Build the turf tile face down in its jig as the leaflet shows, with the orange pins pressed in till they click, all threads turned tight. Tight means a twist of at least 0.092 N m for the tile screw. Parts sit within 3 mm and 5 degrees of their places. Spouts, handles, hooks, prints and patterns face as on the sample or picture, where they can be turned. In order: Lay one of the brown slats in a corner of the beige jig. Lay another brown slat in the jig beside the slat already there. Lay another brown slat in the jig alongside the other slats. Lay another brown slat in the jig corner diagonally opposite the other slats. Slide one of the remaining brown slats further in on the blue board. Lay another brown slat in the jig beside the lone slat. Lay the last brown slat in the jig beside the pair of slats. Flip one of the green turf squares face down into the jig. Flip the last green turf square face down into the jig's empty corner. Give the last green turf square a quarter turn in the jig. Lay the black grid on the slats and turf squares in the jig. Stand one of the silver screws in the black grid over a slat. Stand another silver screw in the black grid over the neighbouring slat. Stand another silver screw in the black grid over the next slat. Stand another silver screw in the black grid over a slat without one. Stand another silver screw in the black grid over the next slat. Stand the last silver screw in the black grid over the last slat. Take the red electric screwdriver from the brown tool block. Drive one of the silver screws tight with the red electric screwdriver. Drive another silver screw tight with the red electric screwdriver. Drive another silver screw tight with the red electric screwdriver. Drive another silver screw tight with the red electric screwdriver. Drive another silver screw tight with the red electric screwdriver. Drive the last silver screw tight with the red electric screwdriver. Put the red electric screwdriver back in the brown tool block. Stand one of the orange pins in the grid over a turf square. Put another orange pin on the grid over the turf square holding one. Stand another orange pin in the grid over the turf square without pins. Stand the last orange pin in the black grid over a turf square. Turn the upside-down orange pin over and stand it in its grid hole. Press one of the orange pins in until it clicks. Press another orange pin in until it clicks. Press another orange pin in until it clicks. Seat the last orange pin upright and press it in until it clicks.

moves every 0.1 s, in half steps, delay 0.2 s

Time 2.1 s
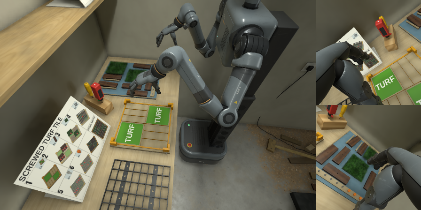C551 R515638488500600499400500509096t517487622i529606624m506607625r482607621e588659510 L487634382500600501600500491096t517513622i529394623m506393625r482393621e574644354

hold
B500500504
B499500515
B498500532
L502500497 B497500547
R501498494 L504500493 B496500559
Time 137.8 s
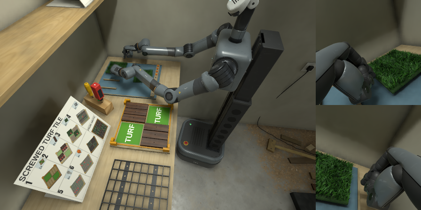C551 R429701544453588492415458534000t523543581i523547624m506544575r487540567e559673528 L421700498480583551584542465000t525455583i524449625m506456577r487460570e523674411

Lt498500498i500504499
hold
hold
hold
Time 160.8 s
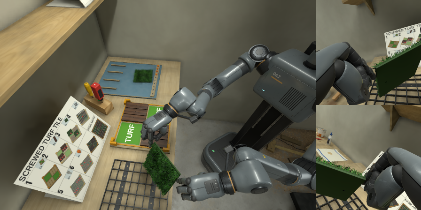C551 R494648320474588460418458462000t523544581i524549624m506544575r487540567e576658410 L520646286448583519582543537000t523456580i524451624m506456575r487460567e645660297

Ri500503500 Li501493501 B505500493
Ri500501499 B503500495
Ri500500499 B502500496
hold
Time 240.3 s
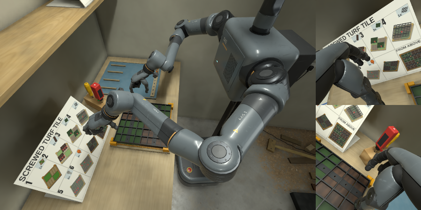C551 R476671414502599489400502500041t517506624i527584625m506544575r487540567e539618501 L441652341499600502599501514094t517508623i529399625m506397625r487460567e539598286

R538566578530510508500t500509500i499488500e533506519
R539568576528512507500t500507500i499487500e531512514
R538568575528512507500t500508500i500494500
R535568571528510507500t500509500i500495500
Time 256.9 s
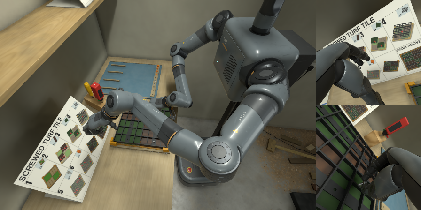C551 R497695394492594532402487513000t516536623i524557625m506544572r487540564e532638465 L441652340499600502599501514094t517508623i529399625m506397625r487460567e539598286

R507508405
R507516421
R507520444
R505518464
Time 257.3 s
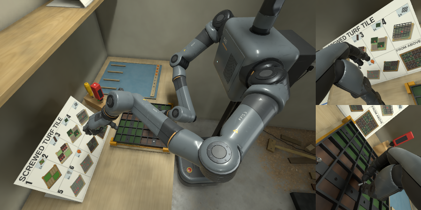C551 R498695371491594532402486513000t516536623i524557625m506544572r487540564e531640443 L441652340499600502599501514094t517508623i529399625m506397625r487460567e539598286

R503512483
Rt502502500i500497499m500500499
hold
hold
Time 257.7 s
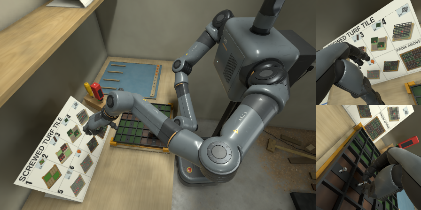C551 R499699362491594532402486513000t516536623i524557625m506544572r487540564e534640433 L441652340499600502599501514094t517508623i529399625m506397625r487460567e539597286

R499504502
R497506501
R497508501
R498508499
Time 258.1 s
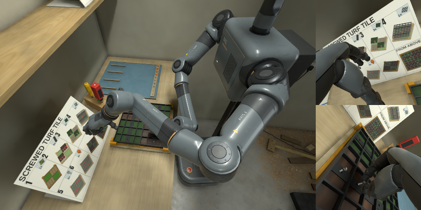C551 R499699362491595531402486513000t517535624i524557625m506544571r487540564e534641434 L441652341499600502599501514094t517508623i529399625m506397625r487460567e539598286

R499508502
R498506503
R497504505
R497504505
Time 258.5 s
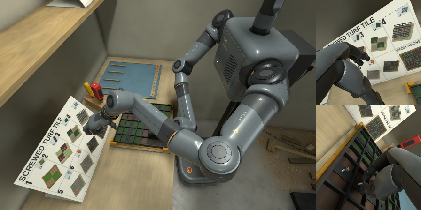C551 R499701362491595531402486513000t517535624i524557625m506544571r487540564e535641433 L441652340499600502599501514094t517508623i529399625m506397625r487460567e539598286

hold
R499502502
R500502500
R501502498
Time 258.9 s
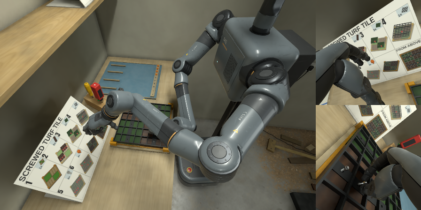C551 R498702363491595531402486513000t517535624i524557625m506544571r487540564e534641434 L441652340499600502599501514094t517508623i529399625m506397625r487460567e539597286

Rt500503499i500498499
hold
hold
R500496500
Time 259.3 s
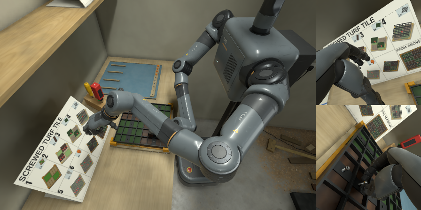C551 R498702363491595531402486513000t517535624i524557625m506544571r487540564e535641434 L441652340499600502599501514094t517508623i529399625m506397625r487460567e539598286

R500492500
R500490500
R500492500
hold
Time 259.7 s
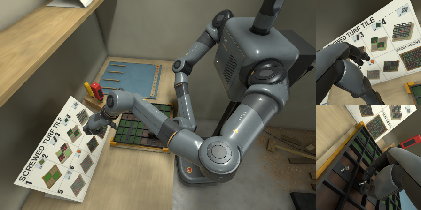C551 R498702363491595531402486513000t517536624i524557625m506544571r487540564e534641434 L441652340499600502599501514094t517508623i529399625m506397625r487460567e539598286

hold
hold
R503500499498500499500
R506502497497500498500
R504504498497500498500
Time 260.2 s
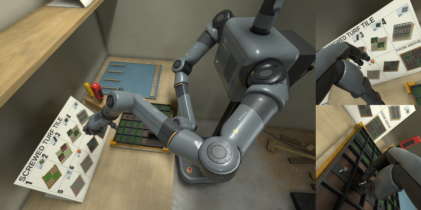C551 R498701363491595531402486513000t517536624i524557625m506544571r487540564e534641434 L441652340499600502599501514094t517508623i529399625m506397625r487460567e539598286

R499504502
R497504505
R497504505
R498504503
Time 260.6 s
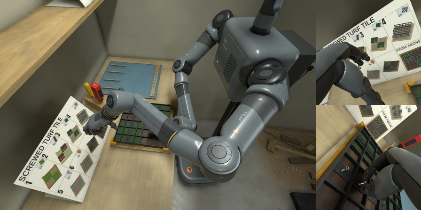C551 R499701362492595529402487513000t517536624i524557625m506544571r487540564e535641435 L441652340499600502599501514094t517508623i529399625m506397625r487460567e539598286

hold
R501502498
hold
hold
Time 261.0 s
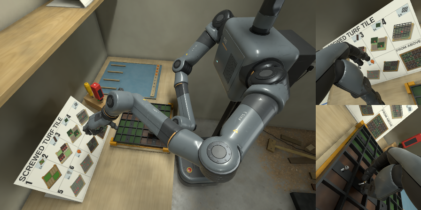C551 R498702363492595529402487513000t517536624i524557625m506544571r487540564e535641435 L441652340499600502599501514094t517508623i529399625m506397625r487460567e539598286

hold
R502500501
R502502501
Re496496500
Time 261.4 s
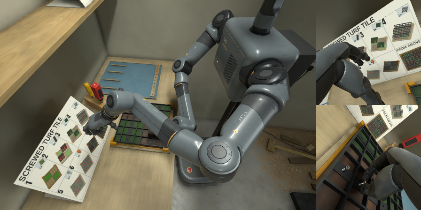C551 R498702363492595529402487513000t517536624i524557625m506544571r487540564e535641435 L441652340499600502599501514094t517508623i529399625m506397625r487460567e539598286

hold
hold
hold
R500498500
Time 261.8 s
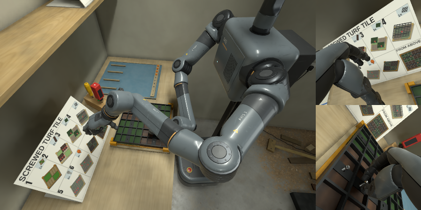C551 R499703363492595529402487513000t517536624i524557624m506544571r487540564e534641435 L441652340499600502599501514094t517508623i529399625m506397625r487460567e539597286

R500494500
hold
hold
hold
R499502502
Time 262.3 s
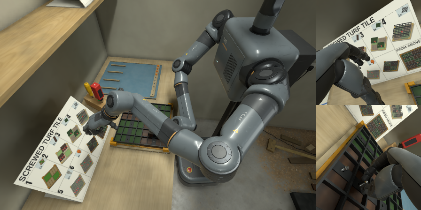C551 R499702363492595529402487513000t517536624i524557624m506544571r487540564e534641435 L441652340499600502599501514094t517508623i529399625m506397625r487460567e539597286

R499504502
hold
R501502498
hold
R503500499
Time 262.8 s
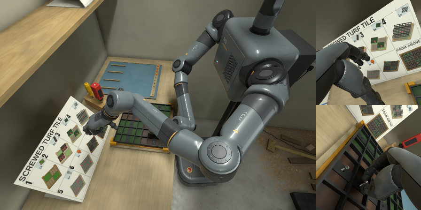C551 R498702363492595529402487513000t517536624i524557624m506544571r487540564e534641435 L441652340499600502599501514094t517508623i529399625m506397625r487460567e539598286

R503500502
hold
hold
hold
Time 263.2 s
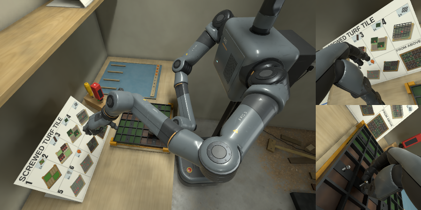C551 R499703363492595529402487513000t517536624i524557624m506544571r487540564e534641435 L441652340499600502599501514094t517508623i529399625m506397625r487460567e539597286

R498498499
R498494499
hold
hold
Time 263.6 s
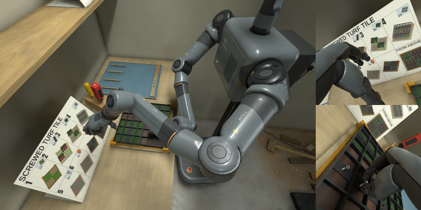C551 R499702363492595529402487513000t517536624i524557624m506544571r487540564e534641435 L441652340499600502599501514094t517508623i529399625m506397625r487460567e539598286

hold
R499502502
R498504503
R499504502
R500502496
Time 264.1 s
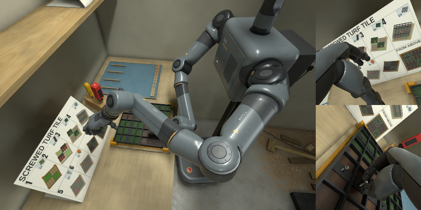C551 R498702363492595529402487513000t517536624i524557624m506544571r487540564e534641435 L441652340499600502599501514094t517508623i529399625m506397625r487460567e539597286

R503500495
R505500499
R505500503
R501500505
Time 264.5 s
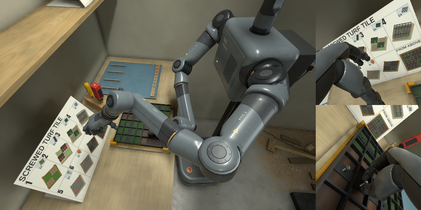C551 R499703363492595529402487513000t517536624i524557624m506544571r487540564e534641434 L441652340499600502599501514094t517508623i529399625m506397625r487460567e539597286

R498500503
hold
R499496497
R499494497
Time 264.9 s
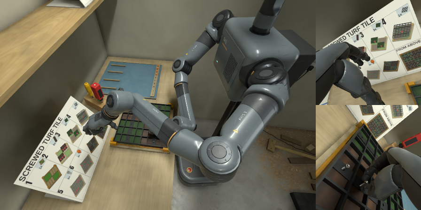C551 R499703364492595529402487513000t517536624i524557624m506544571r487540564e534641435 L441652341499600502599501514094t517508623i529399625m506397625r487460567e539597286

hold
R500498500
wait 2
R500496500
R499494502
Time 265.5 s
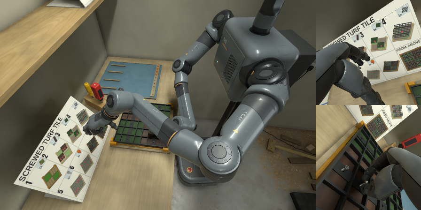C551 R499702363492595529402487513000t517536624i524557624m506544571r487540564e534641435 L441652340499600502599501514094t517508623i529399625m506397625r487460567e539597286

R499494502
R500494500
Rt499502500
hold
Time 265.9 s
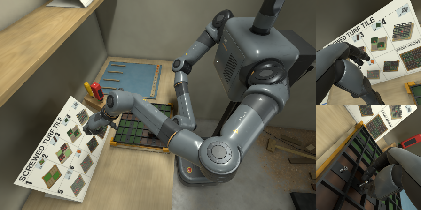C551 R498701363492595529402487513000t517536624i524557624m506544571r487540564e534641435 L441652340499600502599501514094t517508623i529399625m506397625r487460567e539598286

R502498501
hold
Rt501503499
R500500500
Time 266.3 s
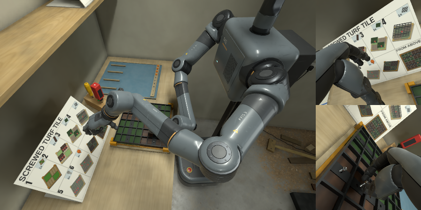C551 R498701363492595529402487513000t516536624i524556624m506544571r487540564e534641435 L441652340499600502599501514094t517508623i529399625m506397625r487460567e539598286

R501502498496500502500
R503502495493500505500
R505502496492500507500
R505502496492500507500
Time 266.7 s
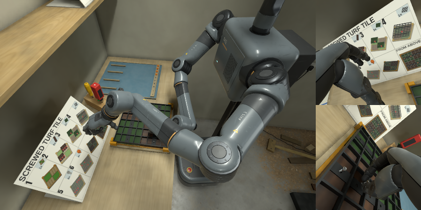C551 R499700363491595528402487514000t516538623i524556624m506544571r487540564e534641436 L441652340499600502599501514094t517508623i529399625m506397625r487460567e539597286

R501504498
R496504502
R497504505
R497504505
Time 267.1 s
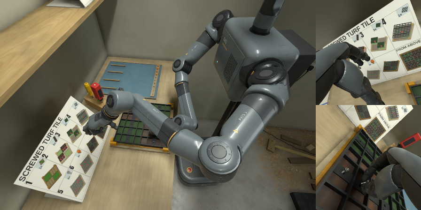C551 R499701362487596523402484514000t516538623i524556624m506544571r487540564e535642437 L441652341499600502599501514094t517508623i529399625m506397625r487460567e539597286

R498504503
hold
R501502498
hold
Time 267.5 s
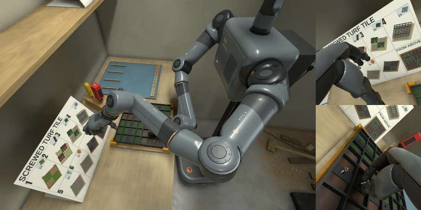C551 R498702363488596523402484514000t516538623i524556624m506544571r487540564e535642437 L441652340499600502599501514094t517508623i529399625m506397625r487460567e539598286

hold
hold
R500496500
R500492500
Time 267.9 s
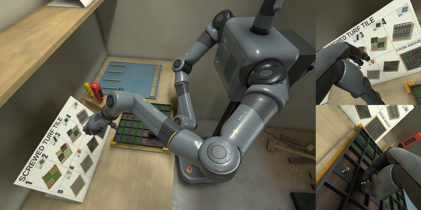C551 R499702363488596523402484514000t516538623i524556624m506544571r487540564e535642437 L441652340499600502599501514094t517508623i529399625m506397625r487460567e539597286

R500490500
R500492500
hold
R500498500
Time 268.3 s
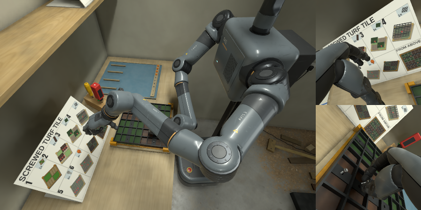C551 R499701363488596523402484514000t516538623i524556624m506544571r487540564e534642437 L441652340499600502599501514094t517508623i529399625m506397625r487460567e539597286

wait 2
R501500498497500494500
R501500498495500485500e492496509
R500500500492498474500
R501500498488498468500
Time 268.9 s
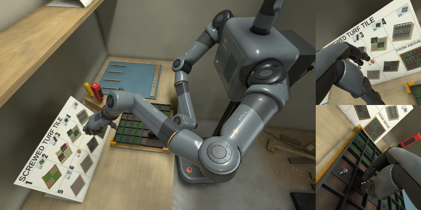C551 R499701362489597522402486515000t516538623i524556624m506544571r487540564e534642438 L441652340499600502599501514094t517508623i529399625m506397625r487460567e539598286

R500500500489500471500
R500500500492498477500
R499502502
R498504503499500497500
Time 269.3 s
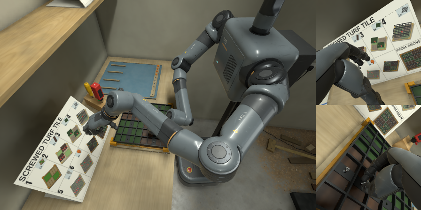C551 R499701362509598516401507514000t516538623i524556624m506544571r487540564e533642441 L441652341499600502599500514094t517508623i529399625m506397625r487460567e539598286

R498506503
R497506505
R498504503
hold
